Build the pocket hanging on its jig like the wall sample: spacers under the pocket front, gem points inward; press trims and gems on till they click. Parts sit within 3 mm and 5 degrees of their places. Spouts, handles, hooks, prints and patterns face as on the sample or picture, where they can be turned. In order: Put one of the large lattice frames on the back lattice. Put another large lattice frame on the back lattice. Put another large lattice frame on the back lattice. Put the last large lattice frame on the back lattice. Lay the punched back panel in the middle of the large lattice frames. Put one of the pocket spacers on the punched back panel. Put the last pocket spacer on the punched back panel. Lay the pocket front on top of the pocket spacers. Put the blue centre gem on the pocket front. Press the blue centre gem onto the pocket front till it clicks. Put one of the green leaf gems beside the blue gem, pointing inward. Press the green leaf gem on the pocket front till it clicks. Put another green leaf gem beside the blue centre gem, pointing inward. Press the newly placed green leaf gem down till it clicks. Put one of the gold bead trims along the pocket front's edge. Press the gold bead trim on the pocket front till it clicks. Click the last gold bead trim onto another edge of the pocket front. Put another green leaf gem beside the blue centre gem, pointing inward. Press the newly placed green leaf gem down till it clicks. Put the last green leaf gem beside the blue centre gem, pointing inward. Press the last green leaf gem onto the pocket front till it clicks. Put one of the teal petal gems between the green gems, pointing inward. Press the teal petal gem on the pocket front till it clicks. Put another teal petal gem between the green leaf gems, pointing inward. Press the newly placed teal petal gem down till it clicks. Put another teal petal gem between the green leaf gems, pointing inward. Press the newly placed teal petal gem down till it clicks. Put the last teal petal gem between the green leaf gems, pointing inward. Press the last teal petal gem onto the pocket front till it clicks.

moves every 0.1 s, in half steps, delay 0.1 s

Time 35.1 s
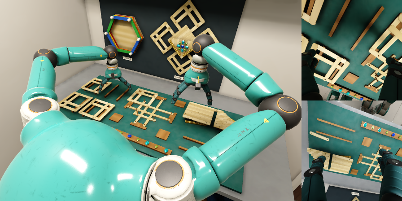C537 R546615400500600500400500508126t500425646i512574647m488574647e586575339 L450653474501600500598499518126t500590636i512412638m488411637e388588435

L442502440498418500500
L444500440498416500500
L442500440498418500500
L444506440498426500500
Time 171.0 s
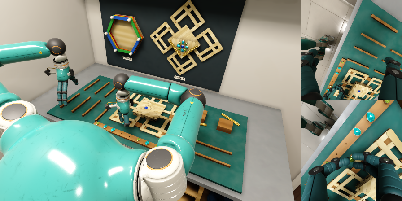C537 R474660413500600500471500596004t500488630i512509631m488509631e544603386 L405631434500600500502500600126t500588638i512414639m488413639e340578398

R526500536501588499500
R526500536501588499500
R526500536501588501500e504494499
R526500536501588501500
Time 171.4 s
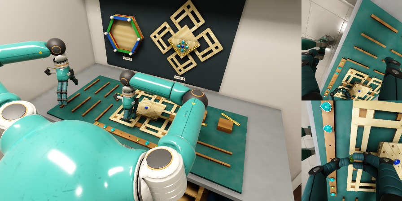C537 R480659421500600500536499593004t500488630i512509631m488509631e545604385 L405631434500600500502500600126t500588638i512414639m488413639e340578398

R527500538500588500500
R526500539500588500500
R527500541500588500500
R529500542500588500500
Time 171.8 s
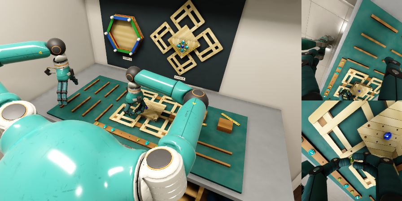C537 R485660429501600501586499551004t500488630i512509631m488509631e546604385 L405631434500600500502500600126t500588638i512414639m488413639e340578398

R532498545499586499500e490494504
R535500548499582499500e486492506
R530510543500566500500
R526520534501548499500
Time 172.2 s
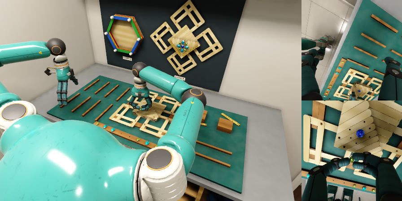C537 R492660439502600499599498489004t500488630i512509631m488509631e543603386 L405631434500600500502500600126t500588638i512414639m488413639e340578398

R514526520500526500500
R506524508
hold
R500504500
